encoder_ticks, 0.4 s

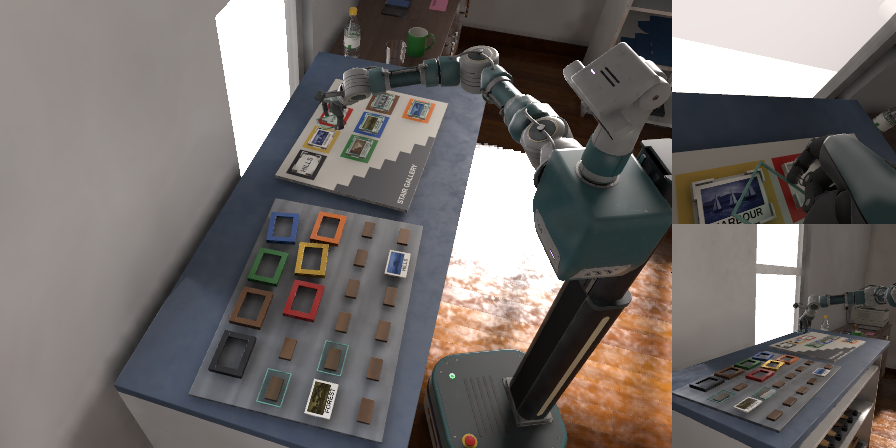R joints 57 83 -67 78 52 -64 78, 485 -647 73, 5 2 -100, 33 -94 0, 33, tips 15 14 113, 15 79 113, 6 45 63, -10 43 56, -22 42 51. Torso joints 714. Base. Camera 636 698 1144, -8 -65 -75, -99 11 1
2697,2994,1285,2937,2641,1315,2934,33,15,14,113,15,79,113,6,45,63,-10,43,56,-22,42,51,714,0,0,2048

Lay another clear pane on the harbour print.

2695,2993,1294,2898,2723,1407,2685,17,15,20,112,16,74,112,6,45,63,-10,43,56,-22,42,51,714,0,0,2048
